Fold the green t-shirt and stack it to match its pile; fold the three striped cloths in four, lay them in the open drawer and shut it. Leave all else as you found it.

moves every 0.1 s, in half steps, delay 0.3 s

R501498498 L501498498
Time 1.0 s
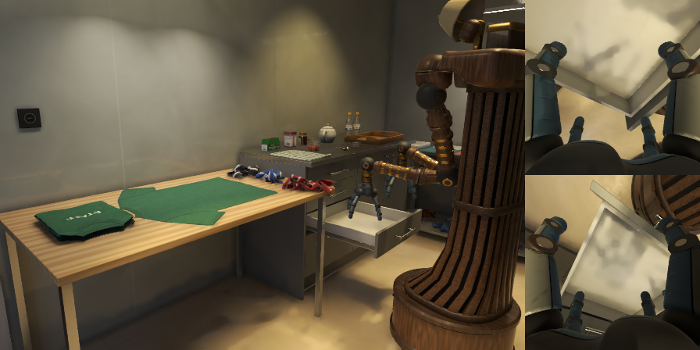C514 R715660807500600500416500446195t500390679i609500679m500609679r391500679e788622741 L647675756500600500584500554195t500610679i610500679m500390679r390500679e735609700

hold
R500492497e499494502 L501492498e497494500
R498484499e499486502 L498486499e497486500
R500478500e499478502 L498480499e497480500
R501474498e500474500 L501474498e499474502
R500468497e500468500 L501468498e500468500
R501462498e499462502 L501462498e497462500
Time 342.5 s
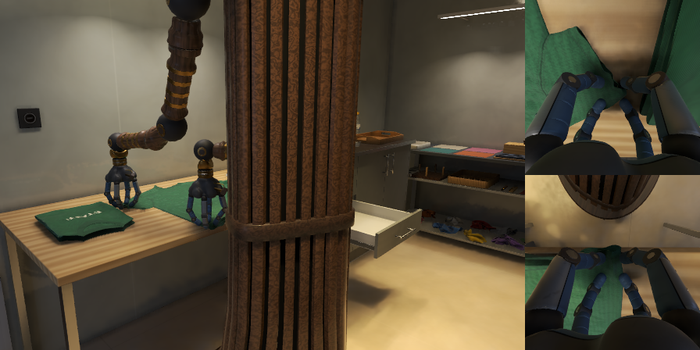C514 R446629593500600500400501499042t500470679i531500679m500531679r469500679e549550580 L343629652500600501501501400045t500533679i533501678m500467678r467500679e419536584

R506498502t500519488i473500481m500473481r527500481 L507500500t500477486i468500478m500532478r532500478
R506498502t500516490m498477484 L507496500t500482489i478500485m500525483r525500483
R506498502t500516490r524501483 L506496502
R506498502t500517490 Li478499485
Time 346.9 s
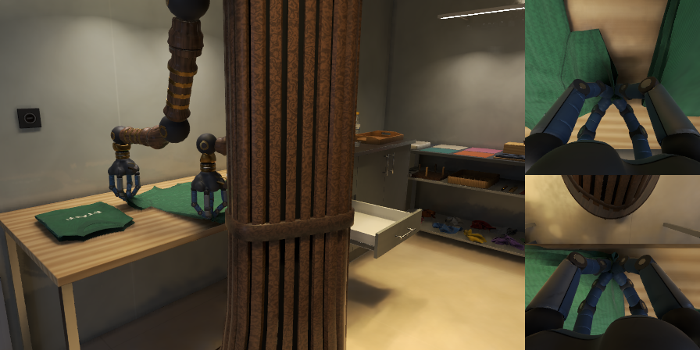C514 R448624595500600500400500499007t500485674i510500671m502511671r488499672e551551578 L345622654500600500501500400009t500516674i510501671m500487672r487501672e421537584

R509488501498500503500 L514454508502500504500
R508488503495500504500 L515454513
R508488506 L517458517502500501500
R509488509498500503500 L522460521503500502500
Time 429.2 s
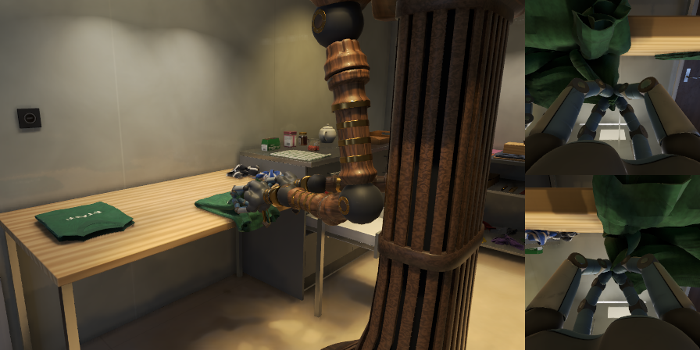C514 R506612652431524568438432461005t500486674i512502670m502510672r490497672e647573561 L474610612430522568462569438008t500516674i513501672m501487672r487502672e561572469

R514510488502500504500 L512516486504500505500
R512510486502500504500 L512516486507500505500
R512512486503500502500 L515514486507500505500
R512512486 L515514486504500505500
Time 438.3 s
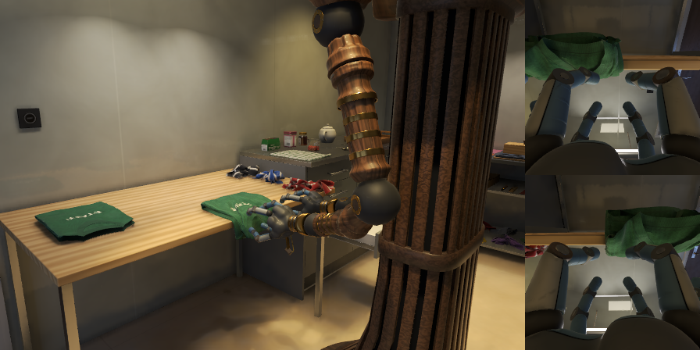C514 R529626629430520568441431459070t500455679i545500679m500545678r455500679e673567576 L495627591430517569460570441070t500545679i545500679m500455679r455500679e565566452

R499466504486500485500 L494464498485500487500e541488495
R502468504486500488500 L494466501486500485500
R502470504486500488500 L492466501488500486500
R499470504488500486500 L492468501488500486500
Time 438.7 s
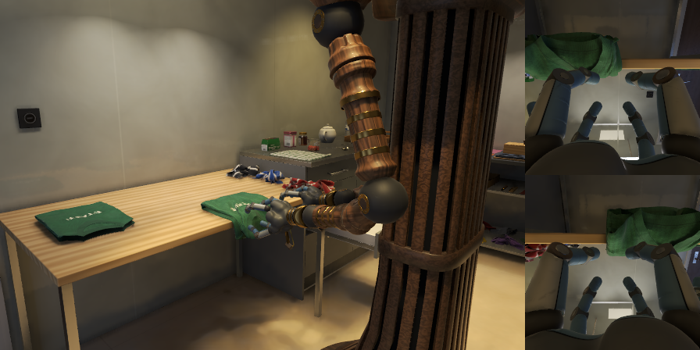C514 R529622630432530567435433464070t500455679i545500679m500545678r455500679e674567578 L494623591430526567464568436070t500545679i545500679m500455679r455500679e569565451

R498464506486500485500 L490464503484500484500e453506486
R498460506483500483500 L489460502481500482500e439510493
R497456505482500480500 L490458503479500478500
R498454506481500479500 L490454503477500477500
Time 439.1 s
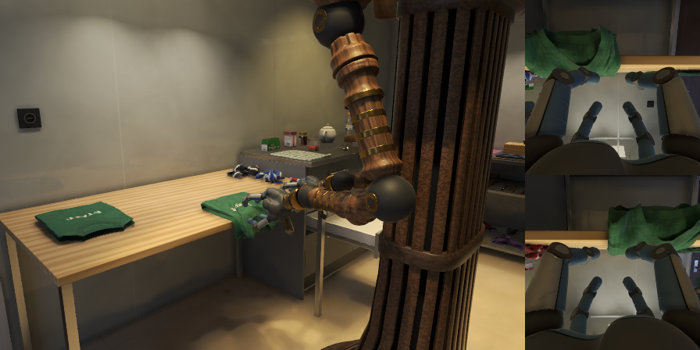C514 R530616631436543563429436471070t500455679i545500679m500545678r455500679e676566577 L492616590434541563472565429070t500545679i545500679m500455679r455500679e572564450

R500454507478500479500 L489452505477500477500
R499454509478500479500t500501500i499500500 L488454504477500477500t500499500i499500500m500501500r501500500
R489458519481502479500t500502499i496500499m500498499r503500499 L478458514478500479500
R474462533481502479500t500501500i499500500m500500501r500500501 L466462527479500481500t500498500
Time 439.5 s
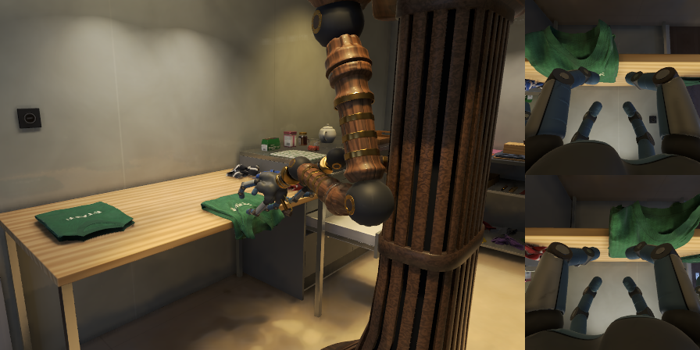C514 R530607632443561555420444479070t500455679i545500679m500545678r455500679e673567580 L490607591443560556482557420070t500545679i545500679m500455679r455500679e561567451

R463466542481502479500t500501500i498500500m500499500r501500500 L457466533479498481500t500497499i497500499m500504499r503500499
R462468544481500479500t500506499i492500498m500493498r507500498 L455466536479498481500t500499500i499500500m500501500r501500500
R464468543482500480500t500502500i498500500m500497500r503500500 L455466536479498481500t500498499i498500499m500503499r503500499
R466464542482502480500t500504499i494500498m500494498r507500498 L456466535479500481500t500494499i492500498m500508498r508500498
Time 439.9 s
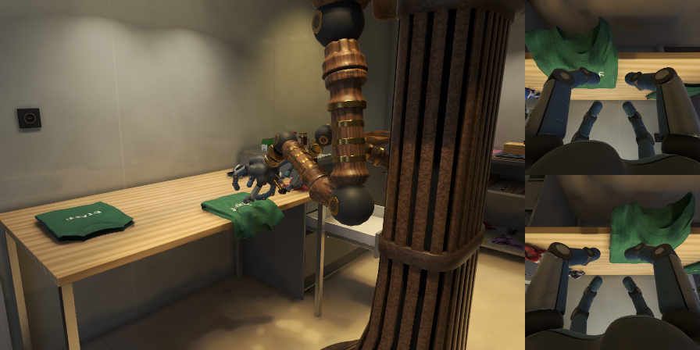C514 R526598637454577544412455487068t500457679i543500679m500545679r456500679e659572581 L485599595454577545489546412068t500544679i544500679m500456679r456500679e555572467

R466464542482502480500t500499501i502500501m500503501r498500501 L459466534479500481500t500498500i498500500m500502500r502500500
R466464542481502482500t500501500i499500500m500499500r501500500 L457464533481498482500t500496499i494500499m500506499r505500499
R464466541481502482500t500504499i494500499m500494499r506500499 L457464533482498480500t500502501i503500502m500498502r497500502
R464466541482500480500t500501500i501500501m500499501r500500501 L459466534481500479500t500499500i499500500m500502500r501500500
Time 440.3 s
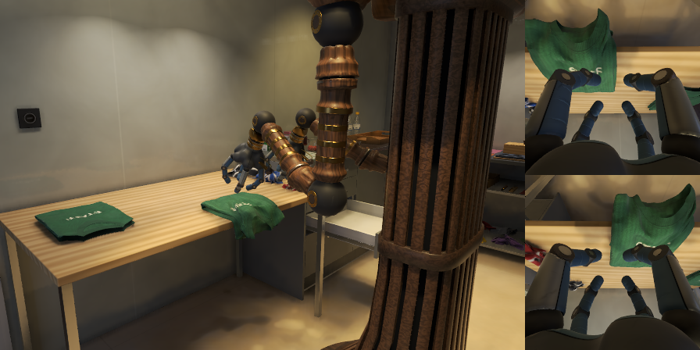C514 R518592646467589532406467493060t500460678i538500678m500540677r461500678e630576583 L476592603467589533495533406058t500539678i539500677m500461678r461500678e545576494

R478474528488500486500t500499501 L473476525485500487500t500501501i502500501m500497501r498500501
R493488510495502494500 L490488507
hold
R503496495502500501500 Lm500499500
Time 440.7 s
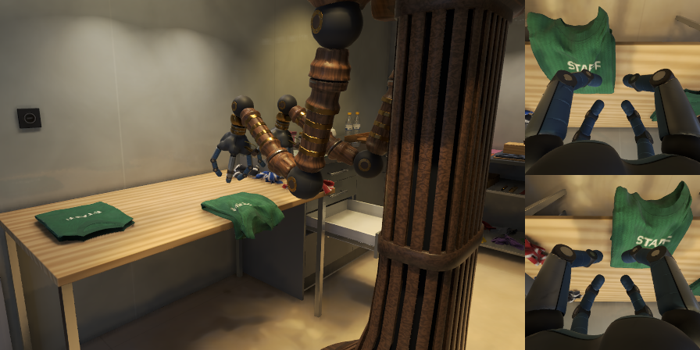C514 R510585655480596519402480496056t500462678i537500678m500538678r463500678e600571588 L467585610481596520499520402057t500539678i539500678m500462679r461500678e533571520

hold
hold
L499502502
R499502502 L499500502
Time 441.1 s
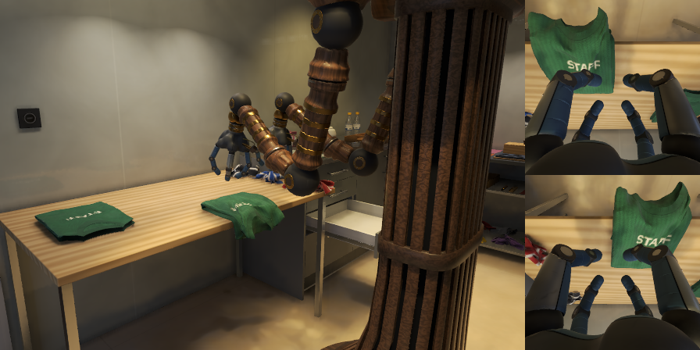C514 R510584655481597518402482497060t500460679i540500679m500540679r461500679e596570590 L466584610481597518499518402060t500540679i540500679m500460679r460500679e531570524

hold
R502498497
hold
hold
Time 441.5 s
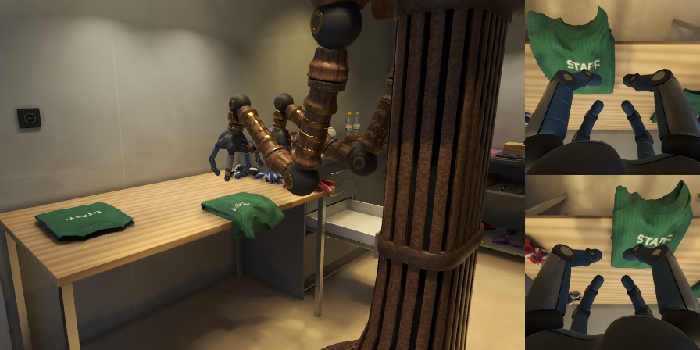C514 R509585656481597518402482497060t500460679i540500679m500540679r461500679e595570590 L466585611481597518500518402060t500540679i540500679m500460679r460500679e531570524

R473518518498500496500t500502500i498500500m500499500r501500500 L481518526498500496500t500499500m500501500r501500500
R446536538493500493500t500503500i497500500m500498500r502500500 L462538554495500494500t500495498i494500498m500506498r506500498
R436544545491500491500t500505498i494500498m500495498r506500498 L454546565493500493500t500498500i498500500m500502500r502500500
R436544545493500493500t500503500i498500500m500498500r502500500 L454544565493500493500t500496498i494500498m500505498r505500498
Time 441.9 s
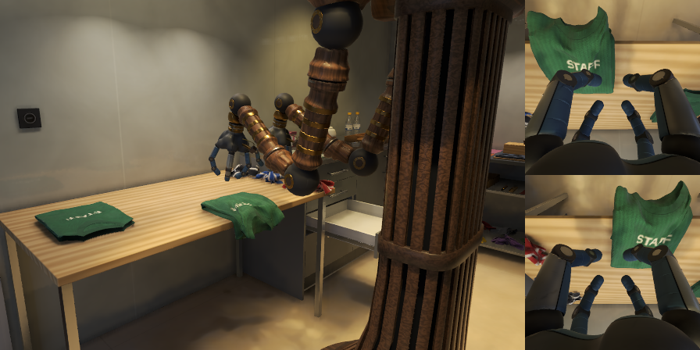C514 R509585656482597518402482497060t500460679i540500679m500540679r461500679e596570590 L466585611481597518500518402060t500540679i540500679m500460679r460500679e531570524

R438540542495500494500t500503499i496500499m500497499r503500499 L456540562493500493500t500490496i485500494m500515494r515500494
R441538542495500494500t500507498i490500497m500491497r509500497e432458530 L459538562493500493500t500498501i498500501m500502501r502500501
R441540542493500495500t500501501i499500501m500498501r502500501e430452533 L459538562495500494500t500498500i496500499m500504499r504500499
R441540542493500495500t500504499i494500498m500494498r506500498 L457540560495500494500t500505503i507500504m500494504r493500504
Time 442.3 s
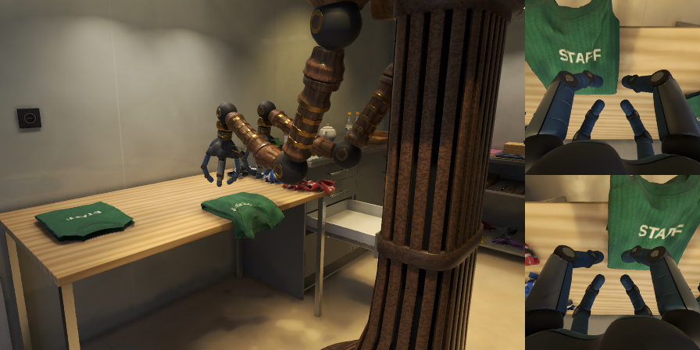C514 R494596665489599512401489498052t500465678i536500678m500536678r464500678e581563595 L455596626488599512501512401051t500536678i535500677m500465677r464500677e523564537

R441540542495500494500t500498501i503500502m500503502r497500502 L458540559495500494500t500500501i501500501m500499501r499500501
R445538539496500495500t500503499i496500499m500497499r503500499 L460538557495500497500t500502501i504500502m500496502r496500502
R456542530495500497500t500498501i503500502m500503502r497500502 L469542544495500497500t500497499i496500499m500504499r504500499
R471546521497500498500t500501500i498500500m500499500r502500500 L482546529498500496500t500490496i486500494m500514494r514500494
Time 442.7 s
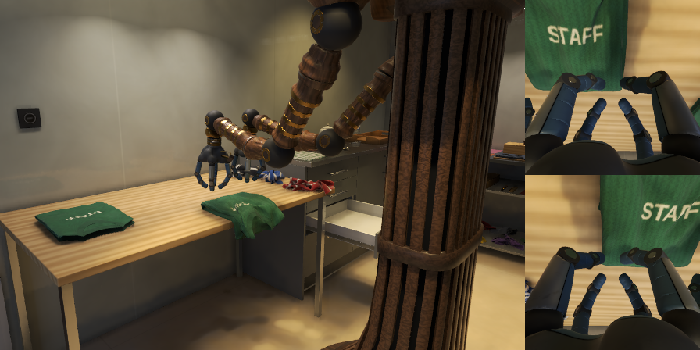C514 R481605674494600506400494498043t500469678i530500677m500531677r469500677e567553603 L445605639494600506501506400045t500533678i532500677m500469677r468500677e514554551

R480548515497500498500t500498501i503500501m500501501r498500501 L487548522500500497500t500500501i501500500m500500501r500500501
R482546512497500498500 L488546521497500498500t500497499i495500498m500505498r505500498
R486540510 L492540514t500505503i508500504m500492504r492500504
R495532504 L498530503t500503501
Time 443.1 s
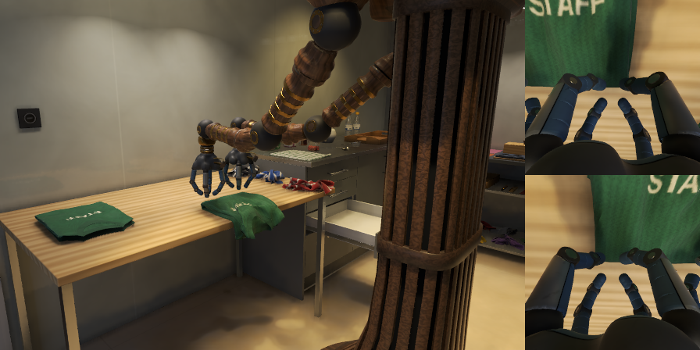C514 R472616681499600501400499499044t500469678i530500678m500532678r469500678e556540613 L439616648499600501502501400033t500528676i526500675m500475675r474500675e504541563

R504524498 L502524497
R505520496502500501500 L502520497
R504516498 L503516495
R503508500 L505508496
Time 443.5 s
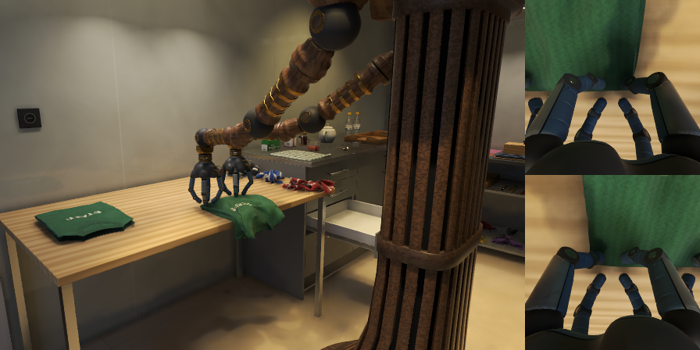C514 R469625683500600500400500499045t500468679i533500679m500533678r467500678e551532620 L437625651500600500502500400043t500532679i531500678m500469679r469500679e498531568

hold
Li502500501
Ri501500501 Lt500502501
Li503500501
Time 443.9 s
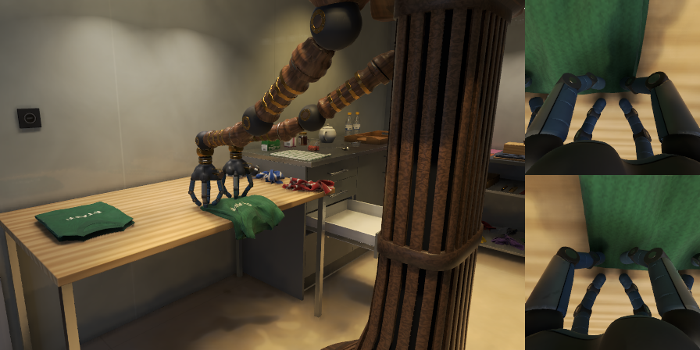C514 R469628683500600500400500499045t500468679i532500678m500533678r467500678e551530622 L437628651499600500502500400044t500532678i531500678m500468679r467500679e497529569

hold
Li503501502
Rt500499501
L503502495t500502502i504500502
Li504500502
R505502496
R506506495t500499500 L505508493
R506512495i501501501 L507514493t500503501
R508512496 L507514493
Ri502501501
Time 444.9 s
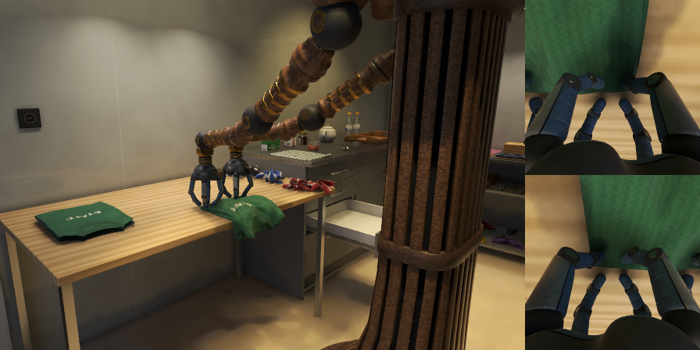C514 R469628683500600500400500499046t500467679i532500679m500533678r467500678e551530622 L437627651500600500502500400044t500532679i532500679m500468679r467500679e497528570

Ri503500502 Lt500504501i505501502
Rt500498501
R505510496
Rt500501501i499500501m500497500r503500500 Lt500501501i502501501m500501500r501500500
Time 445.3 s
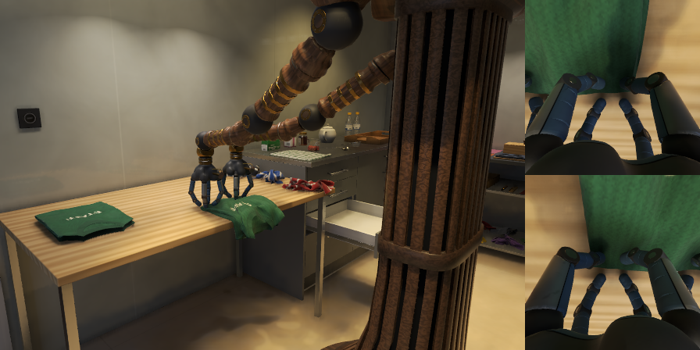C514 R469628682500600500400500499045t500468678i532501678m500533678r467500678e551530622 L437628651499600500502500400044t500531679i531499678m500468679r467500679e496528570

R506510495t500505498i492500497m500492497r508500497 L507512493t500493497i490500496m500512495r512500495
R507510493t500515493i478500489m500478489r522500489 L509512491t500484493i477500489m500525488r525500488
R509510494t500525486i464499478m500465478r535500478 Lt500476486i465501478m500537477r537500477
R508506496t500526484i463499475m500465475r536500475 L505508493t500476486i465501476m500534476r534500476
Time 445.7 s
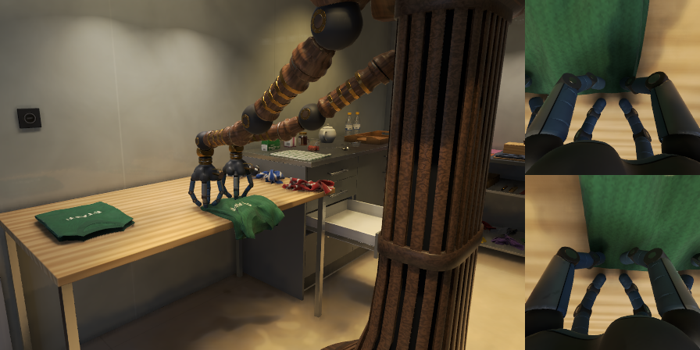C514 R469628682500600500400500499044t500468678i532500678m500532678r468500679e551530623 L437628651500600500502500400044t500532678i531500678m500468679r467500679e496528570

R506500495t500518489i476499484m500477484r524500484 L505502493i476501483m500523483r523500484
R507498493t500514492i484502490m500479487r519500488 L509498491t500486492i478501486m500520486r519499487
Lt500486491m500521485
R506498495t500515491i483501488m500477484r520500485 L507500493t500485491i477501484m500522484r520499485
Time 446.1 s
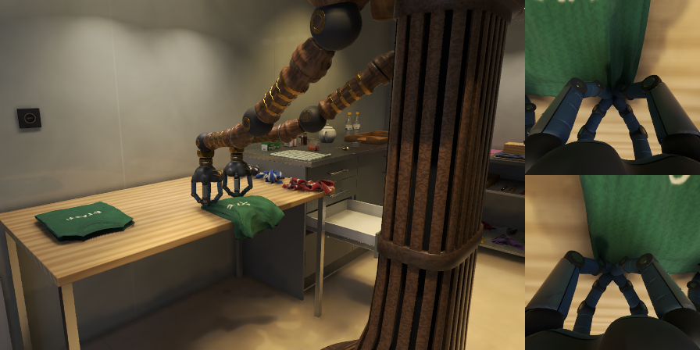C514 R470630682500600500400500499004t500486670i506498665m500510667r491500667e552532621 L438630651500600500502500400005t500515670i512499668m500491668r491501667e497530569

R506500495t500516490i481501487m500476483r522500485 L506502492t500484490i476501483m500523483r521499484
R506500495r522500484 L506502492
Rt500516489i481501486m500475482 Lt500484490i475501483r522499484
Rt500517488i480501485m500474481r523500482 Lm500524482
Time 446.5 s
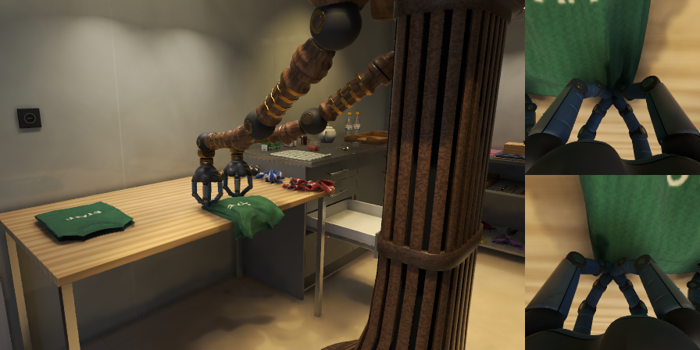C514 R470629681500600500400500499005t500487671i506499667m500511670r491500668e553534620 L438629650499600500502500400004t500515671i512499669m500491669r492502668e499532568

Lt500483489
Li474502482r523499483
Rt500518488 Li474502481m500525481r523499482
Lt500482488
Ri479501484r524500482
Rm500473480 Li473502480m500526480
Ri479501484 Lr524499481
Rr524500481
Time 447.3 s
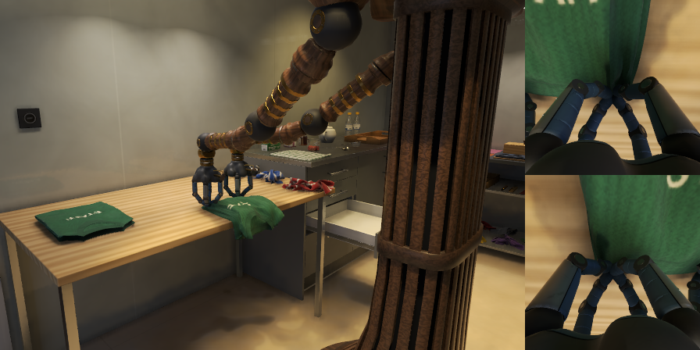C514 R471629681500600500400500499004t500487672i506499668m501511671r492500670e553534619 L438629650499600500502500400003t500514672i511498671m500491671r492501670e499533567

Rt500518487
Ri478501483
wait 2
R497498505505500503500 L496502502503500502500
R488498514507500507500 L489500509508500506500
R484496516509500511500t500519487 L486498512510500510500
R486494517510500510500 L486498512510500510500
R486496517510500510500 L484496513510500510500
R484496516509500511500m499472479r525500480 L484496513511500513500
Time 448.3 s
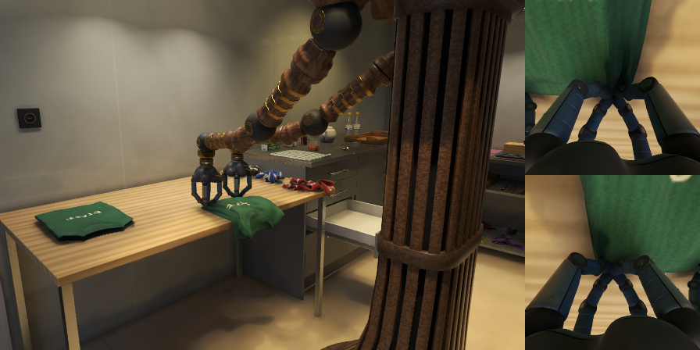C514 R469629683496600504400496499004t500487672i506499668m501511671r492500670e553535619 L437629652496600504501504400003t500514672i511498671m500491671r492502670e499533567

R485496514510500510500 L484496513511500513500
R487494515510500510500 L486496512510500510500
R493496510507500507500 L491498506
L498498499
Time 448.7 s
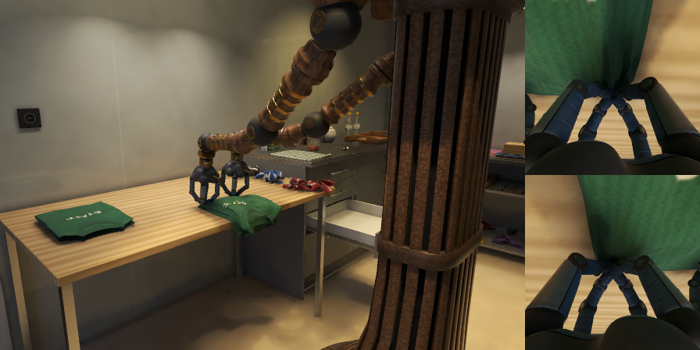C514 R464629687489599511401489498004t500487673i506499668m501511671r492500670e555537618 L433629655488599511501511401003t500514672i511498671m500491671r492502670e501537565

hold
hold
hold
hold
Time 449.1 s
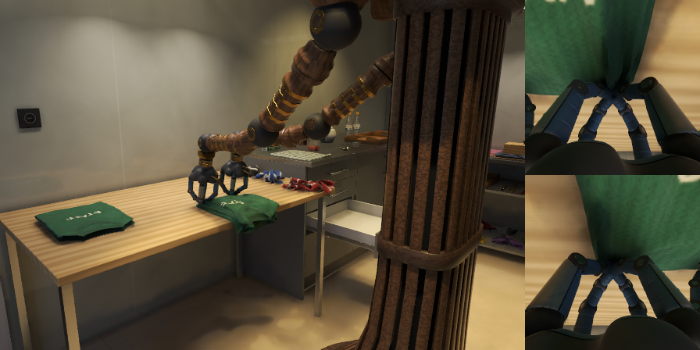C514 R463628689485598515401485498004t500487673i506499668m501511671r492500670e556538617 L431628657486598514500515401003t500514672i511498671m500491671r492502670e502538564

R504498498 L502496497
R505496496 L503496495
R505496496
hold
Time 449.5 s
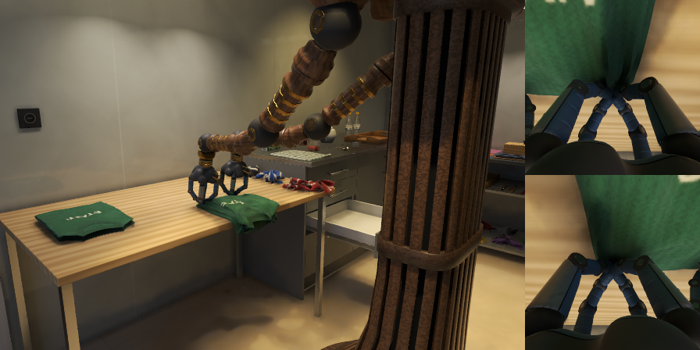C514 R463628689485598515401485498004t500487673i506499668m501511671r492500670e556539617 L431628657485598514500515401003t500514672i511498671m500491671r492502670e502538564

hold
hold
hold
hold
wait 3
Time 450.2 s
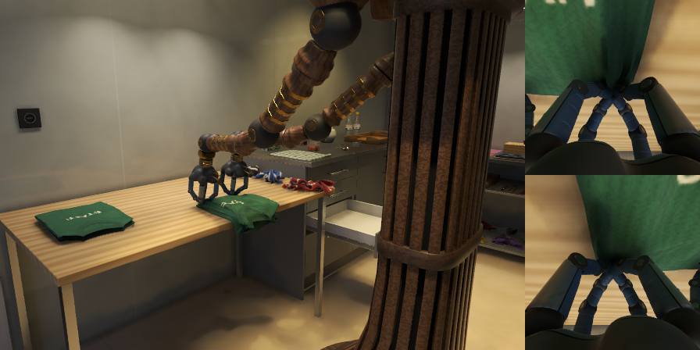C514 R463628689485598515401485498004t500487673i506499668m501511671r492500670e556539616 L431628657485598514500515401003t500514673i511498671m500491671r492502670e502539563

hold
Rt500517488i480501485m499475481r523500483 L502496497t500483489i475502482m500524482r522498483
R504496498t500515491i484501489m499478485r519500487 Lt500485491i477502485m500522485r519498486
R504492498t500507495i493501495m499487491r510500493 L502492497t500492495i486502492m500512492r510498493
R504486498t500497501i507501504m499502501r495500502 L502486497t500504502i502502502m500496502r495498503
R509468494t500483505i524501509m499519506r478500507 L507468493t500518505i520502507m500478507r477498508
R513450489t500488505i519502509m499514506r483501507 L512450486t500513505i516502507m500484507r481498508e517514493
R515442486t500487504i520501507m500517505r482500506 L514444483t500514504i519500506m500482505r481499506
